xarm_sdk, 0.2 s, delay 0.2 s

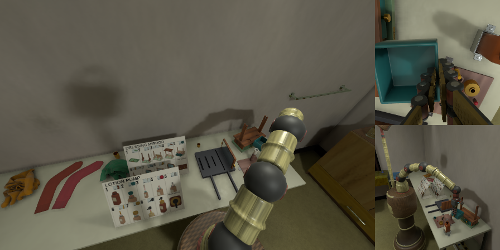R 280 -735 176, 0 0 -100, -100 -1 0, 4. Base. Head -33 43. Camera 44 135 1016, 61 -40 -68, -55 -84 0
arm.set_servo_cartesian([279.6, -734.9, 176.2, 179.9, -0.1, -89.3])
arm.set_gripper_position(24)
base.move(0.0, 0.0, 0.0)
head.move(-33.2, 42.9)

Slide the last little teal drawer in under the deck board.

arm.set_servo_cartesian([280.3, -734.4, 93.7, 180.0, -0.4, -89.3])
arm.set_gripper_position(0)
